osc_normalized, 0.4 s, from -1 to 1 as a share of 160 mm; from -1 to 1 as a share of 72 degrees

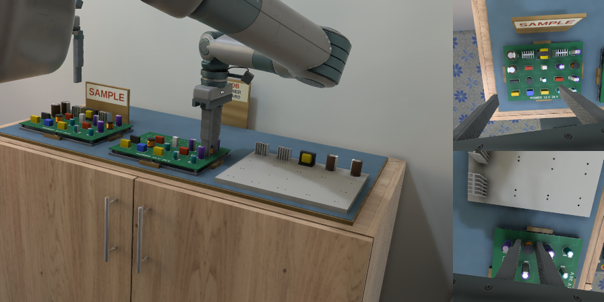R 594 -194 45, 0 0 -100, -99 11 0, 31. L 617 283 169, 0 0 -100, 0 -100 0, 128. Base. Camera -573 -622 446, 90 30 -31, 33 -94 8

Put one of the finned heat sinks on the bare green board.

[0.001, -0.002, 0.194, 0.000, 0.000, 0.000, 0.51, 0.000, 0.000, 0.000, 0.000, 0.000, 0.000, -1.00, 0.000, 0.000, 0.000]
